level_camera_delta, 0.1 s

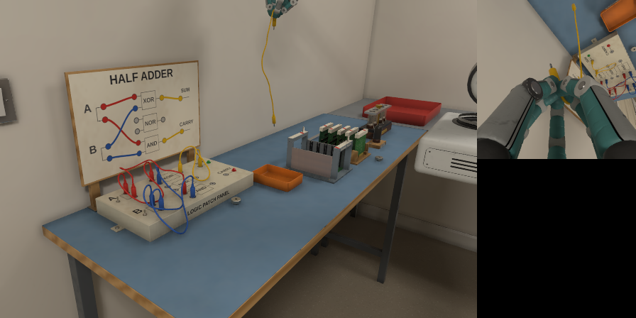R 112 -39 1138, -25 95 18, -65 -3 -76, 7, tips 0 -8 149, 5 1 143, 7 10 149, -7 11 149, -6 1 144. Base. Camera 440, 0 35 94, 100 -1 0

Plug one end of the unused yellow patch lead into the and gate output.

R484502442495502500493t500513493i488500493m495493495r504492495l512499494
